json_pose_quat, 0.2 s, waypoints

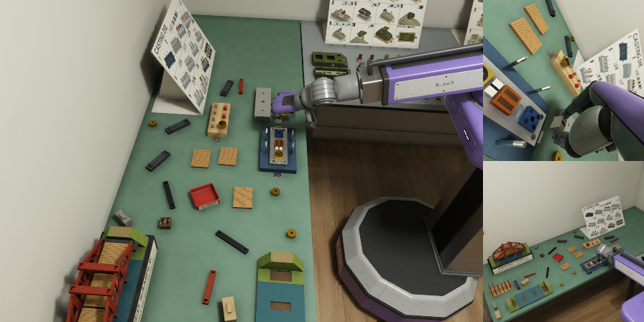R 648 -73 84, -7 -40 -91, 98 -17 0, 0, tips 16 41 122, 15 73 123, 7 35 79, -8 28 66, -17 31 57. Base. Camera 746 916 975, 2 -66 -75, -100 -6 2
{"arm": {"position": [0.648, -0.073, 0.084], "rotation": [0.134, 0.749, 0.629, -0.161], "gripper": 0.000, "thumb": [0.016, 0.041, 0.122], "index": [0.015, 0.073, 0.123], "middle": [0.007, 0.035, 0.079], "ring": [-0.008, 0.028, 0.066], "little": [-0.017, 0.031, 0.057]}, "base": [0.000, 0.000, 0.000]}

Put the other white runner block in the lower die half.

{"arm": {"position": [0.652, -0.030, 0.074], "rotation": [0.144, 0.702, 0.682, -0.147], "thumb": [0.016, 0.050, 0.118], "index": [0.016, 0.065, 0.122], "middle": [0.007, 0.034, 0.075], "ring": [-0.008, 0.028, 0.064], "little": [-0.016, 0.031, 0.058]}}
